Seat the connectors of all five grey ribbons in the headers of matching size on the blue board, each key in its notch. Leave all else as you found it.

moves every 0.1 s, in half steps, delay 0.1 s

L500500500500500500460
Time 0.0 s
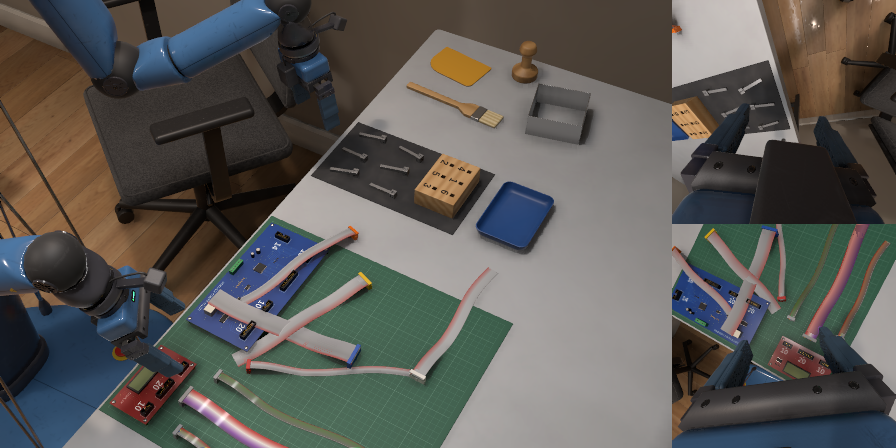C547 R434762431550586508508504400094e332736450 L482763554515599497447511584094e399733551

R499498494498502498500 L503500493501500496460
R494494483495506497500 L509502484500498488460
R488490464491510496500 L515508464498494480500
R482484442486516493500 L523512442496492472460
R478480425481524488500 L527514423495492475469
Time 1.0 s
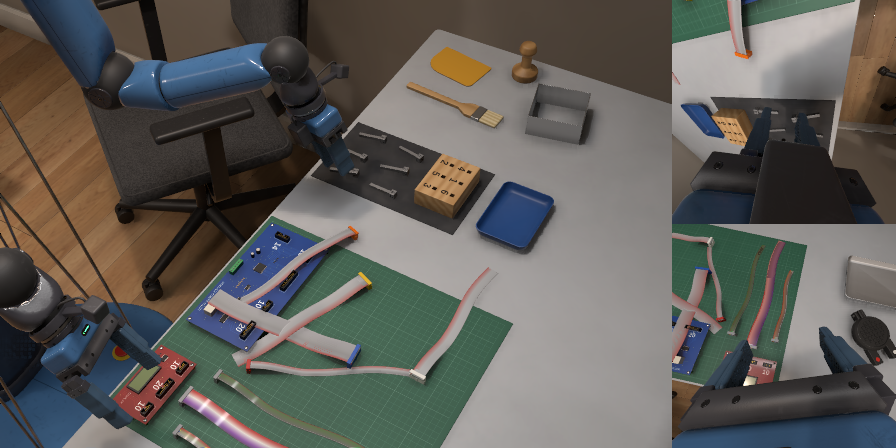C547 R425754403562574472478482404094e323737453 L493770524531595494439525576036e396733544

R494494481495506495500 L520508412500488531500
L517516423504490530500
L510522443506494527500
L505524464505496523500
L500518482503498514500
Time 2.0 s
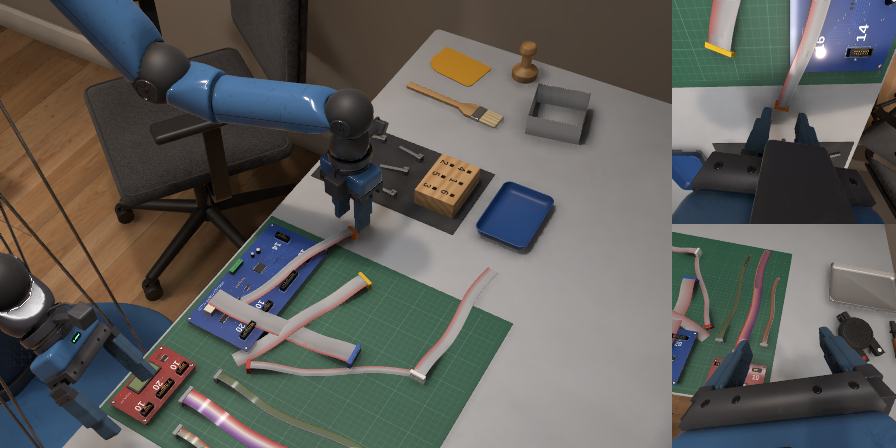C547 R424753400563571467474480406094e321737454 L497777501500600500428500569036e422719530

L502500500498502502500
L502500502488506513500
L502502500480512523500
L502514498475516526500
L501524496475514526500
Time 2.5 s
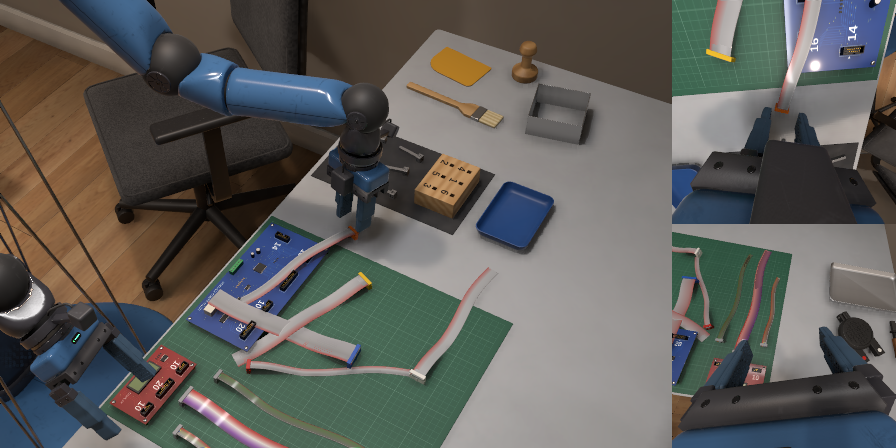C547 R424753400563571468474480406094e321737454 L498778501485598488434499575036e430713531

L497524496485508515500
R500500498 L495518495
L495512497
hold
L500500500
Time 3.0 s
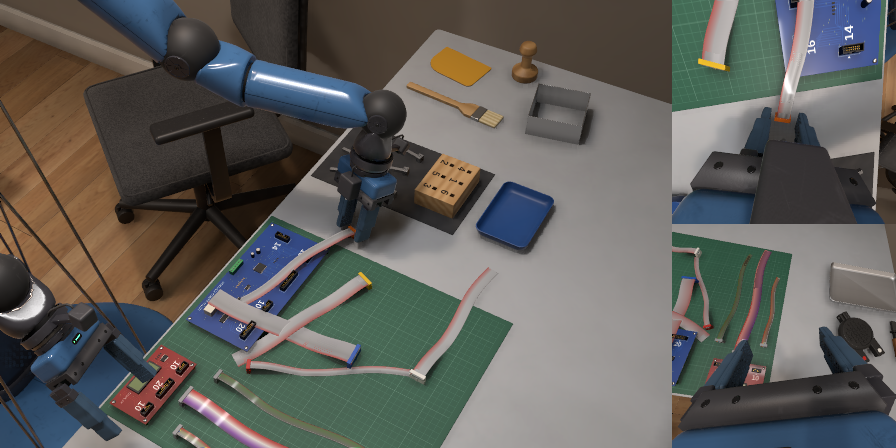C547 R424753399563571468474480406094e321737454 L497783500478596482437500578036e435709532

L500500500
hold
hold
L500498500500500500464
hold
hold
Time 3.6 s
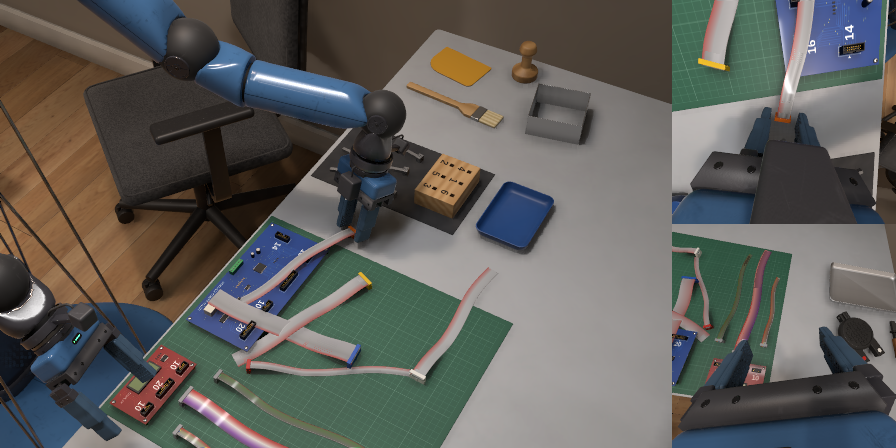C547 R424753399563571468474480406094e321737454 L497783500478596482437500577036e435709532

hold
hold
hold
L498498500
L498488498500500498500
L500472498499500494500
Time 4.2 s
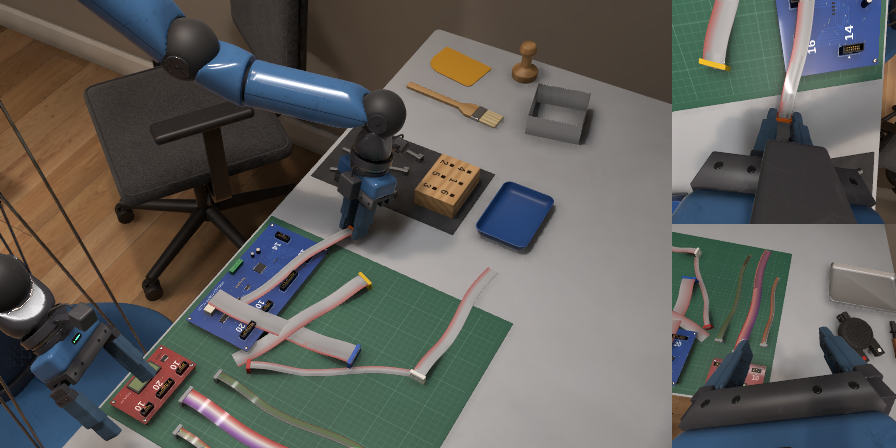C547 R424753399563571468474480406094e321737454 L497782500478596482437500577022e434710532

L499452496499498486500
L499432494497498478500
L498418492496498470500
L498406490496496462500
L498396488495494458500
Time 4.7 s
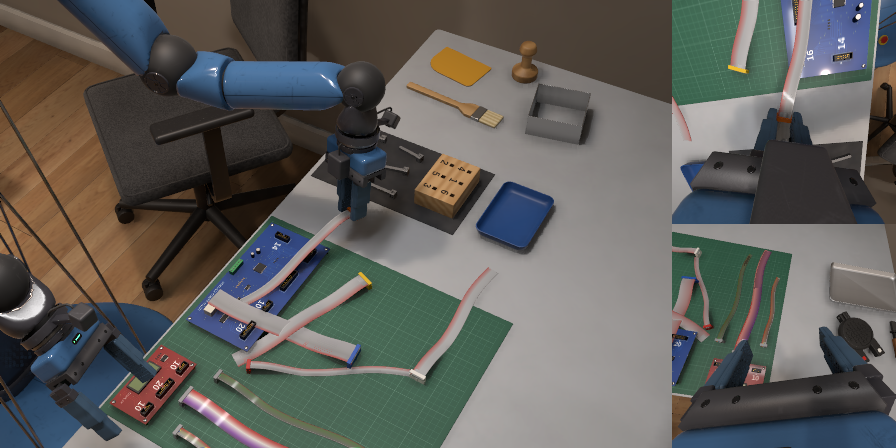C547 R424753399563571468474480406094e321737454 L497768499496598480437513576022e423719533

L497388486495494454500
L497382486494496452500
L497380486494496452500
L483388479491494457500
L455408462483492467500
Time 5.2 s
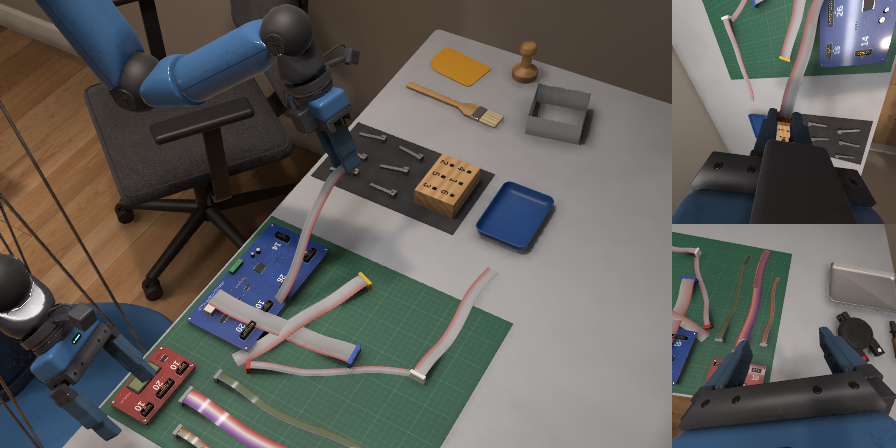C547 R424753399563571468474480406094e321737454 L496733495543587475447546571022e408728534

L430436447477492480500
L413466436474492495500
L402488431471492506500
L400496431470494512500
L400498431472496512500
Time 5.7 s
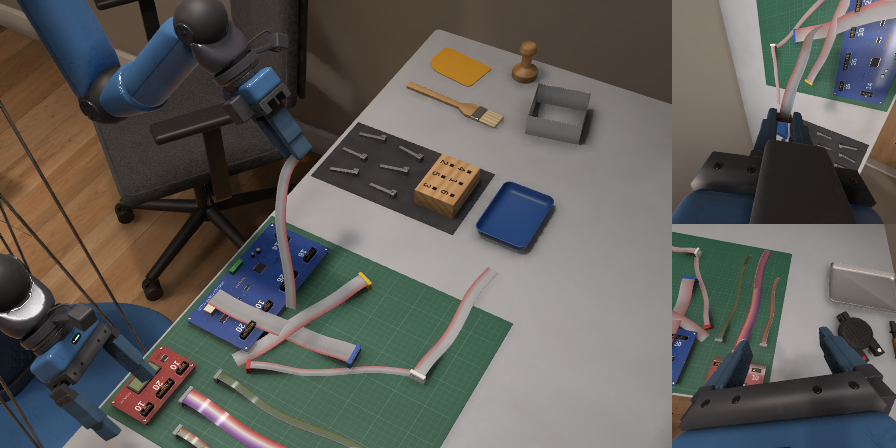C547 R424753399563571468474480406094e321737454 L473721479553575461446565554022e393733534

L398498431472494512500
L398502433472494514500
L399514439475494517500
L428538466487494517500
L481572514510494516500
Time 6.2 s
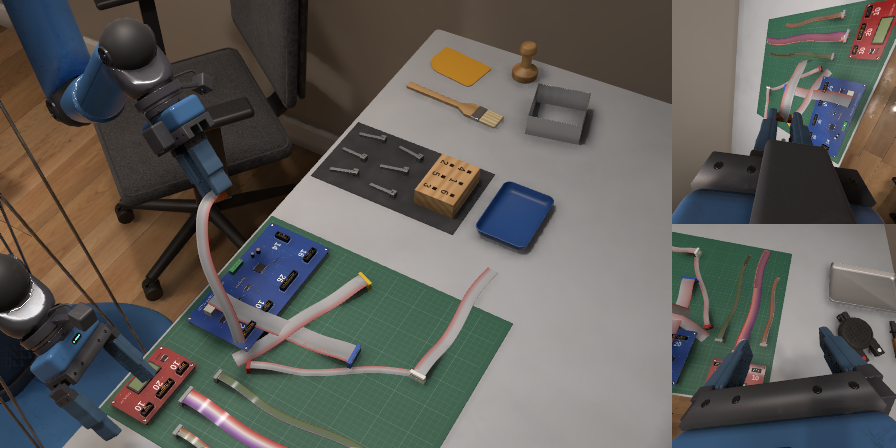C547 R424753399563571468474480406094e321737454 L448722463547571448436569535022e382735537

L523594552524496515500
L543598567530496516500
L547596570534496517500
L547590570537496521500
L547586570536496527500
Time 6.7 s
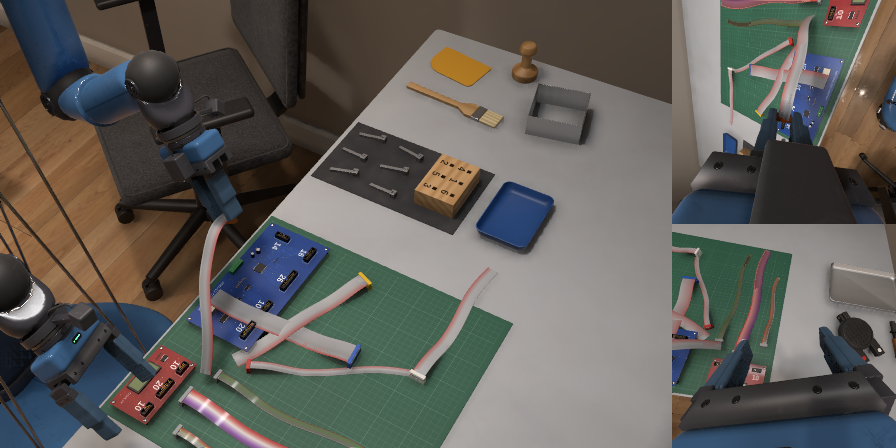C547 R424753399563571468474480406094e321737454 L454748477535588469424547545022e382736541

L547584570536498533500
L545582566534500534500
L538574555529500531500
L529560539521500524500
L517540523513500516500
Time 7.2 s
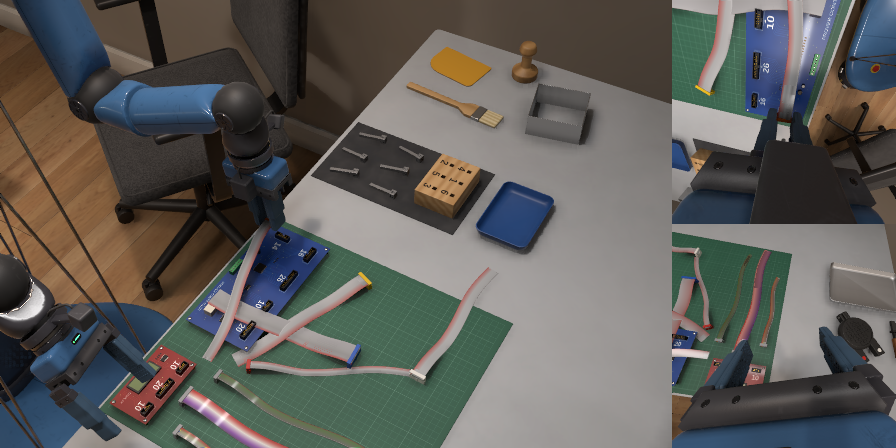C547 R424753399563571468474480406094e321737454 L466771495506600498416507553022e396732535

L507522513506498507500
L501510504
L500504500
hold
hold
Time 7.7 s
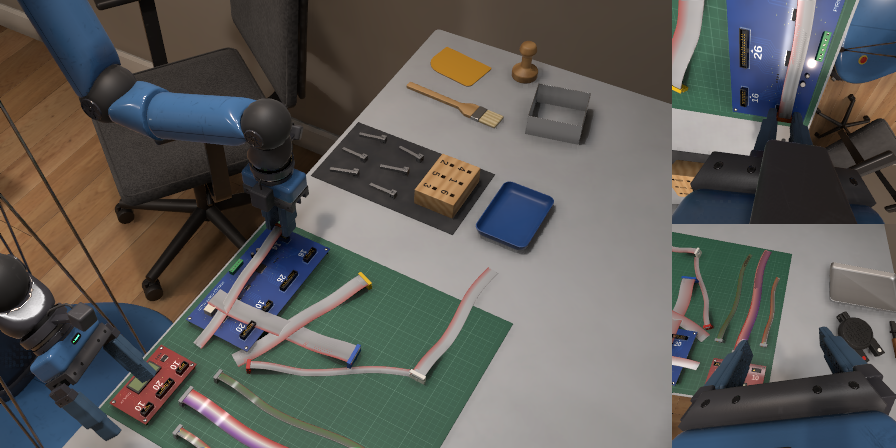C547 R424753399563571468474480406094e321737454 L467776497501600502415500553022e398732534

hold
hold
hold
L500504500
L498508498
L498510498498502502500
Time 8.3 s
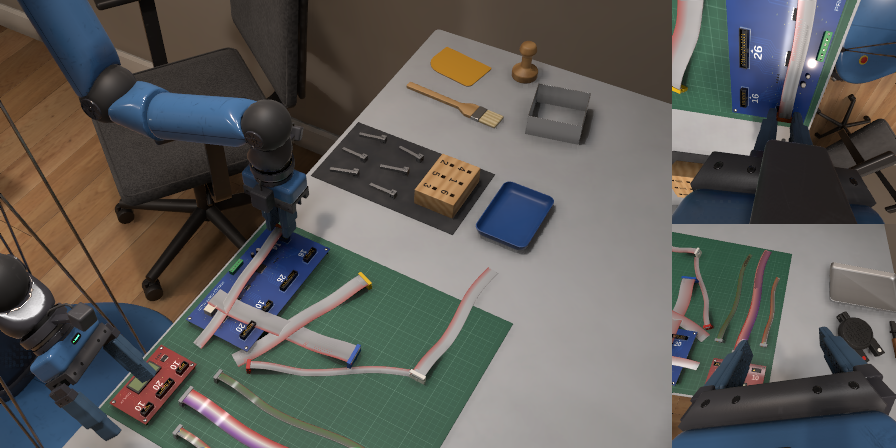C547 R424753399563571468474480406094e321737454 L467777497501600502415500553022e398732534

L500508500
L500506500500500500500
L500508500
L500510500
L500510500
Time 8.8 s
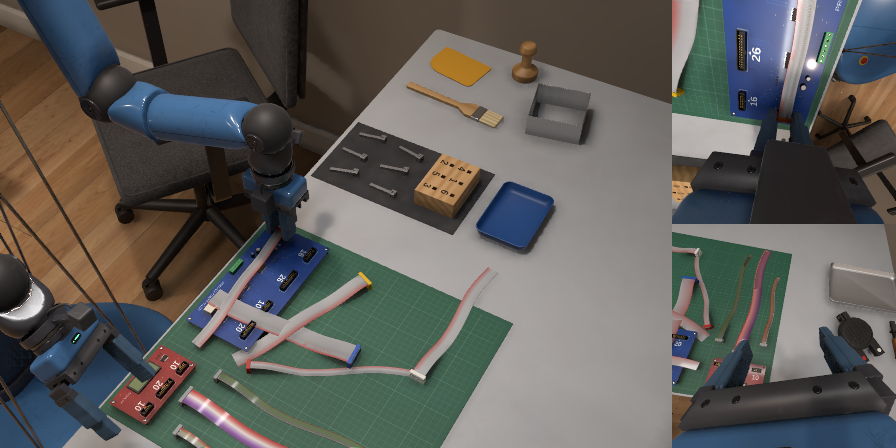C547 R424753399563571468474480406094e321737454 L467778497501600501415500553022e398732534

hold
R502500500
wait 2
L500514502
L500518502
L500522502
L500524502
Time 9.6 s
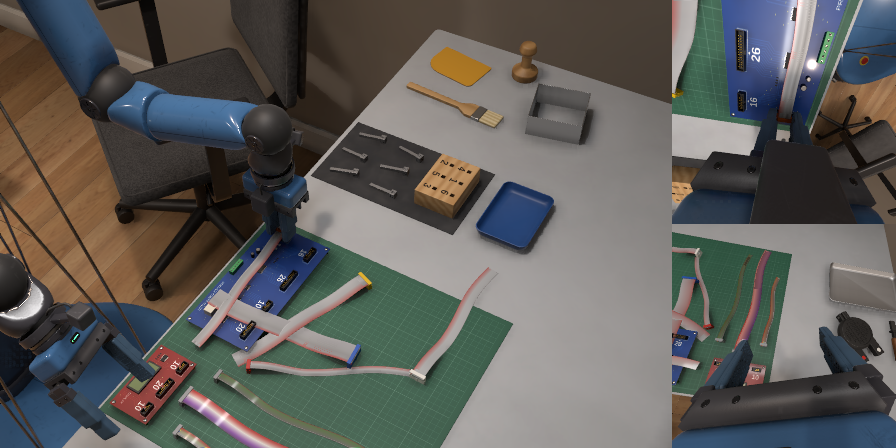C547 R424753399563571467474480406094e321737454 L467779497501600501415500553022e398732534

hold
hold
L500510502
L500504502
L500500500
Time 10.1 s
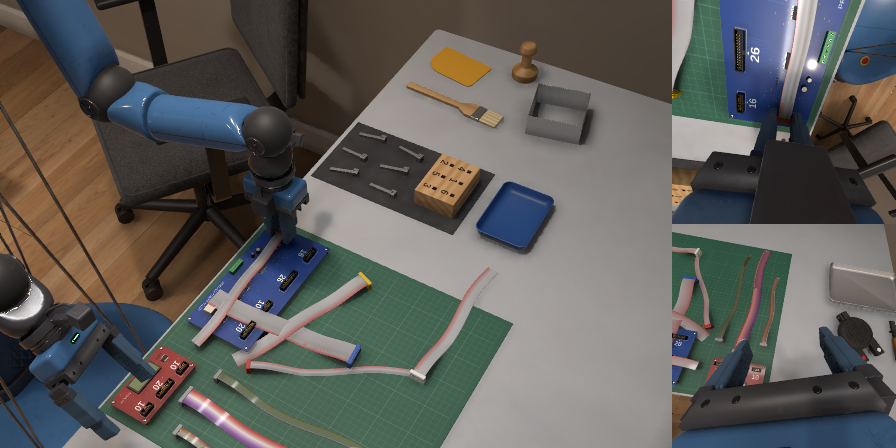C547 R424753399563571468474480406094e321737454 L467780497501600501415500553022e398732535

L500498500
hold
hold
L500498502500500500529
hold
hold
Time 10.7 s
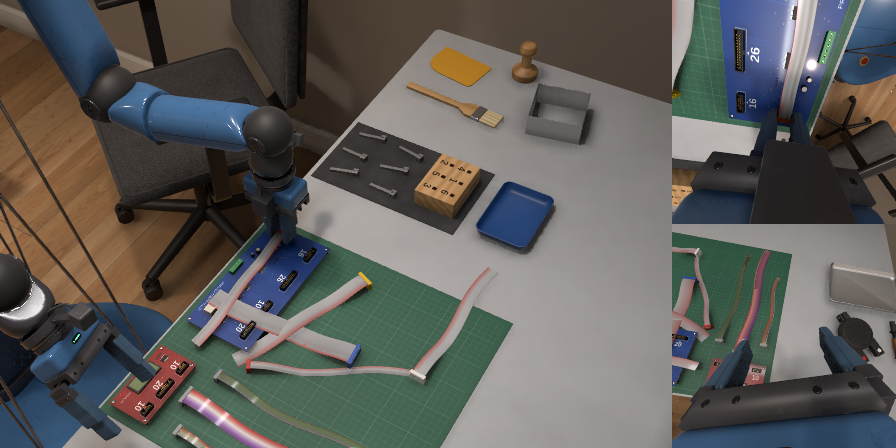C547 R424753399563571468474480406094e321737454 L467780497501600501415500553024e398732535

L500500500
hold
L500500500
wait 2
R500492500 L500486500
R500482500 L500470498
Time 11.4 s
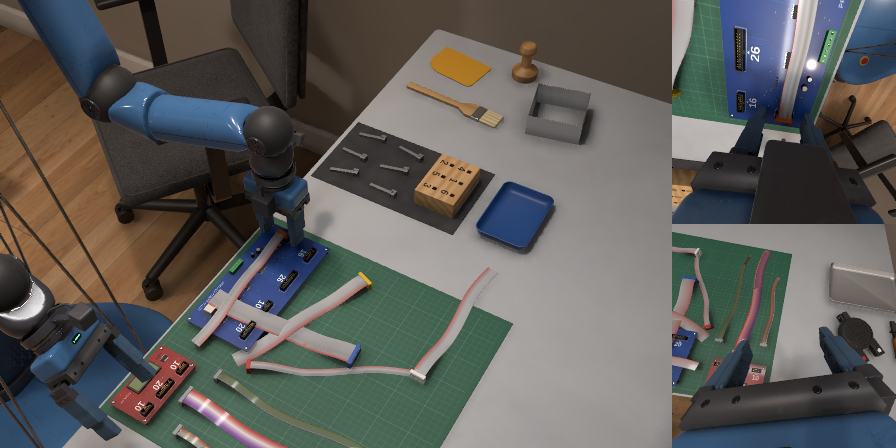C547 R424752399563571468474480406094e321737454 L467778497501600501415500553051e398732534

R500466500 L506458491497506495500
R500454500 L514456477493516487500
R500448500 L524472456492530479500
R500450500 L536490435490542471500
R500462500 L542498420489552468500
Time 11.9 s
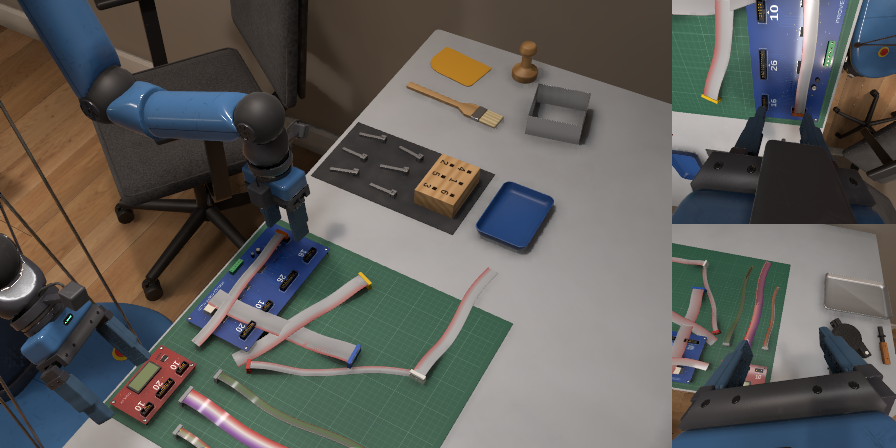C547 R424740399563571467474480406094e326737451 L473770487515599493430516570051e398731532

R500478500 L547498411493558465500
R502490500 L548490408497560464500
L548480406499560465500
L546478407506560470500
L544476409514560477500
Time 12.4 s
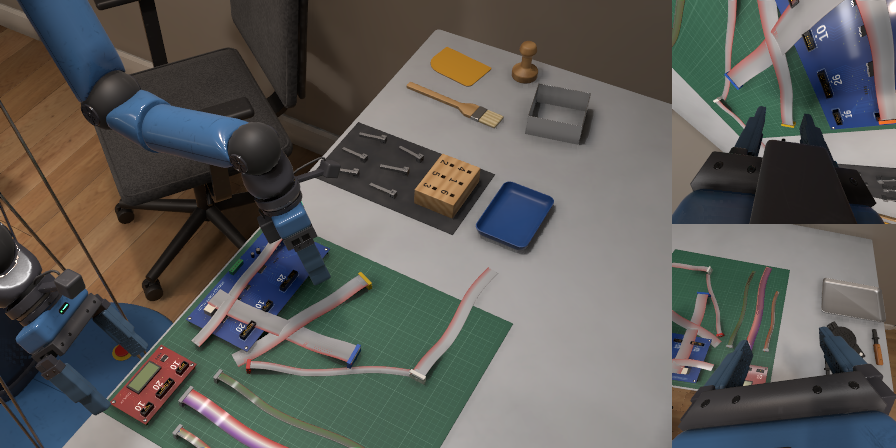C547 R425737399563571467474480406094e327737450 L485767465535591477480531593051e401729527

L541476412522558487500
L540478416528556496500
L534482428529550504500
L526484439529542510500
L518486457525530513500
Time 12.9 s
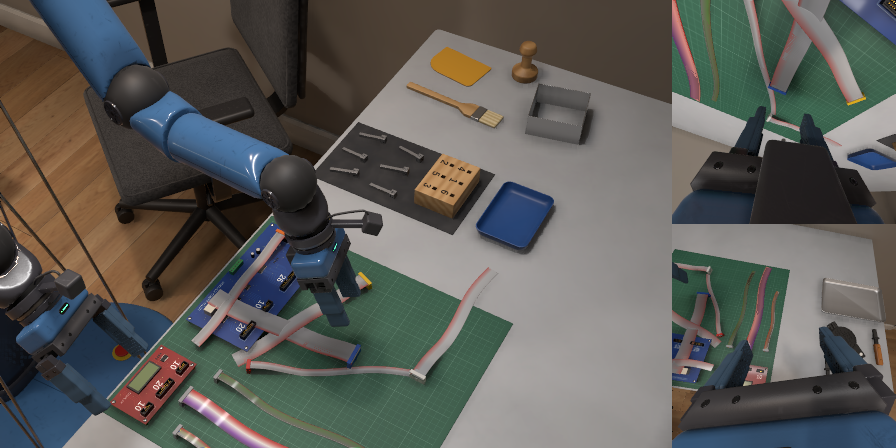C547 R425737399563571467474480406094e327737451 L495762442528594482532509595051e417713508

R498498500 L509490474519520512500
L501494487512512510500
hold
hold
hold
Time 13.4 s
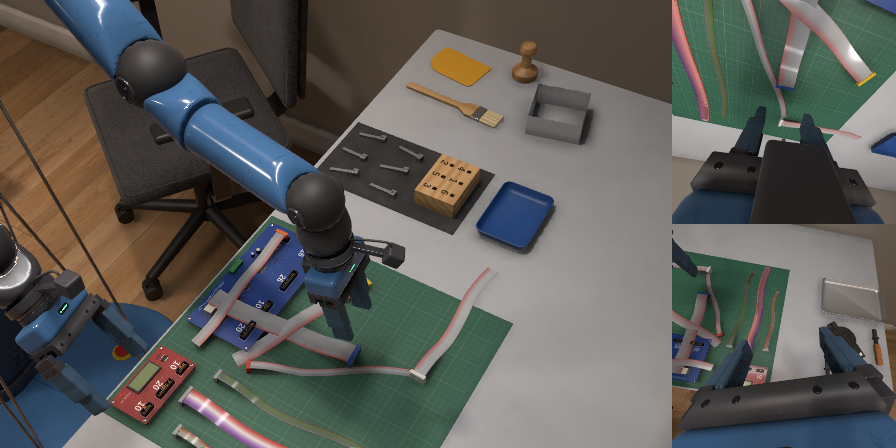C547 R424737399563571468474480406094e327737451 L497761437518598491544500590051e428693496

hold
R500506500e500506500 L500506500e500508500
R500520500e500522500 L500520500e500522500
R500536500e498536500 L500536500e500536500
R500548500e496542503 L500548500e500540500
R500550500e495542503 L502550500e502538500
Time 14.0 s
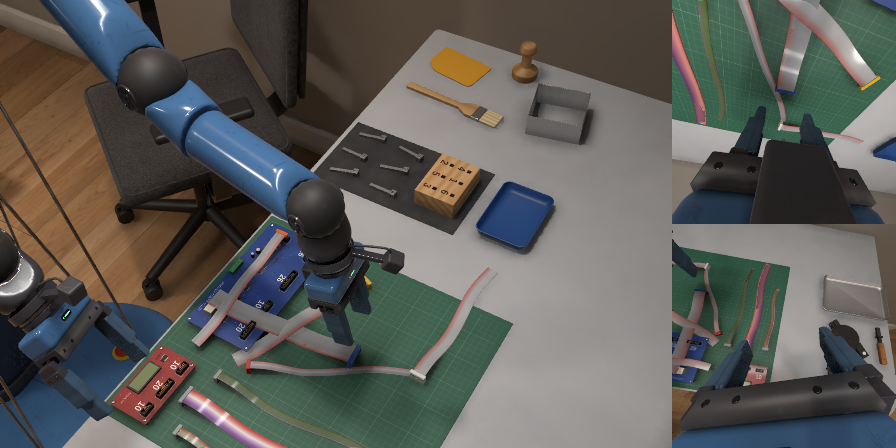C547 R424742399563571468474480406094e327741451 L497765437518598491544500590051e428698496

R500546500e496542503 L502546500e500540500
R500536500e502542500 L500534500e498544500
R500520500e505534497 L498520500e496540503
hold
hold
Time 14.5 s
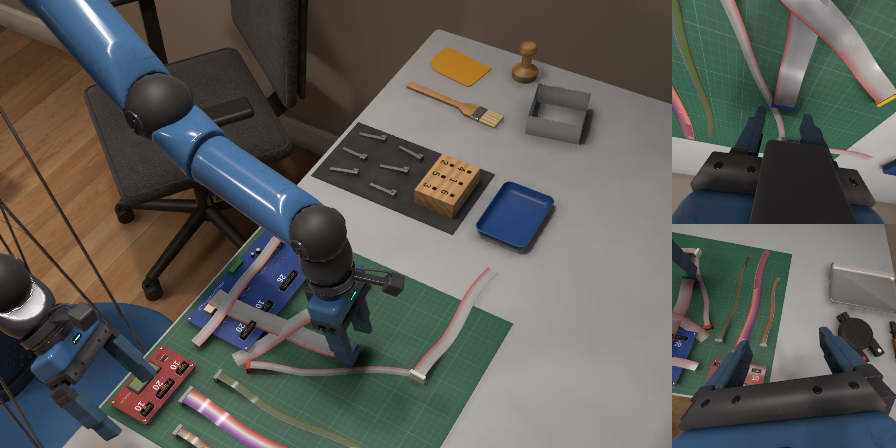C547 R425753399563571468474480406094e327753450 L497776437519598491544500590051e428709496

hold
hold
L500500500
hold
L496502501
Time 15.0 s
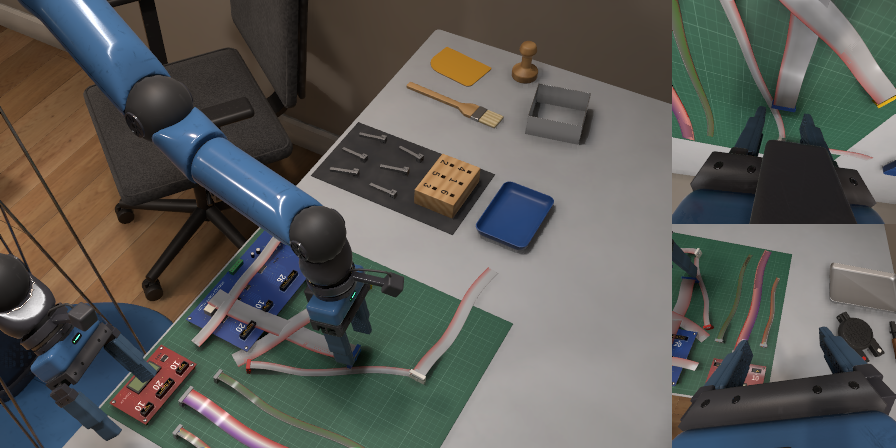C547 R425753399563571468474480406094e327752450 L497776437518598491544500590051e428709496

L494508501500502500500
L496518501
L500524500500502500500
L504522497
L504516497
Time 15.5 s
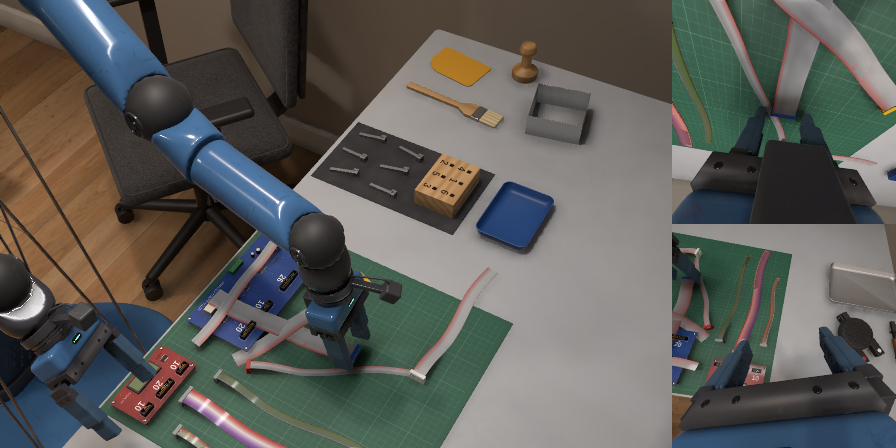C547 R425753399563571468474480406094e327752450 L497781437518598491545500589051e429707496

hold
hold
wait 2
L500500500500500500460
L500502500500500500460
L500500500500500498460
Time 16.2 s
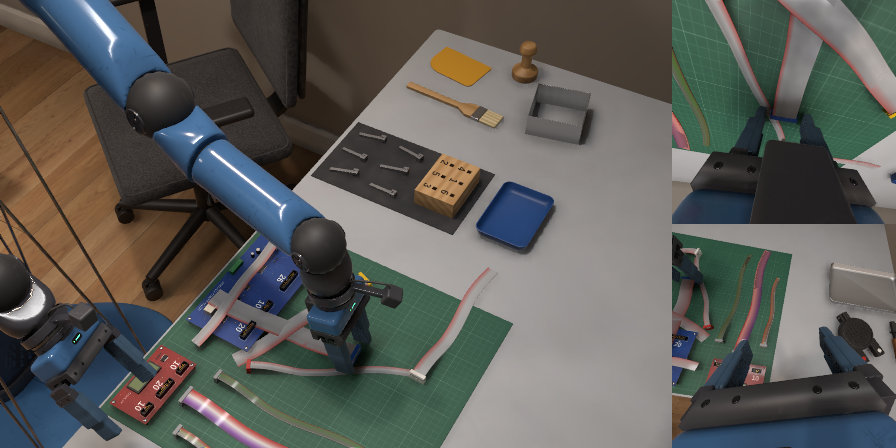C547 R425753399563571468474480406094e327752450 L497782437518598491545500589051e429706495

L500498500500500500460
L498500500500500500490
L500500502500500500490
L500500500500500500490
hold
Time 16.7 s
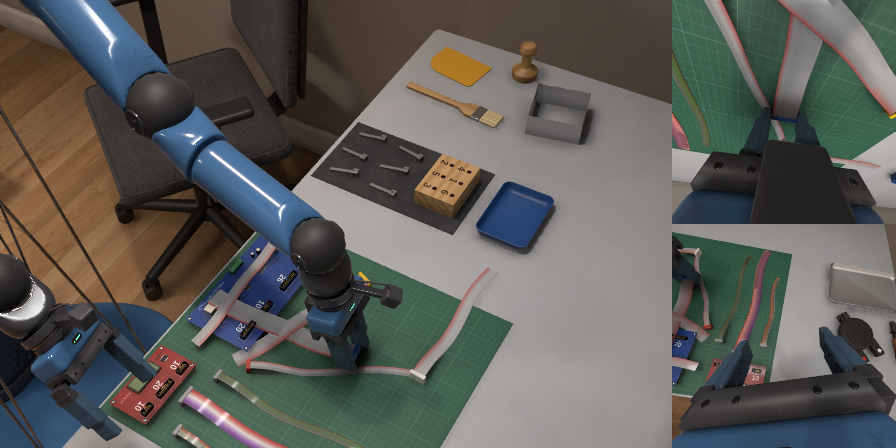C547 R425753399563571468474480406094e327752450 L497782437519598491545500589037e429707495

hold
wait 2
R498494500 L498494502
R498482500e498482500 L498482502e498488502
R500468500e498466500 L500470500e502464500
R500466502e498464500 L500464500e502458498
